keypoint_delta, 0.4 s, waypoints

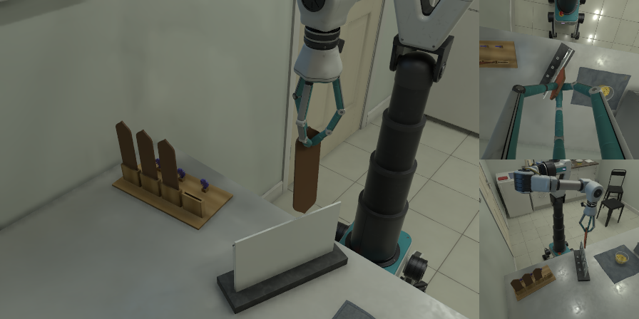R 137 522 741, 0 100 0, 45 0 -89, 1, tips 0 -9 199, 4 3 198, -5 3 198. Base. Camera 1682, 0 61 79, 100 1 0

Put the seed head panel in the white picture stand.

R500616501497500504501500496t500517494i494487496m504489497 B500500500
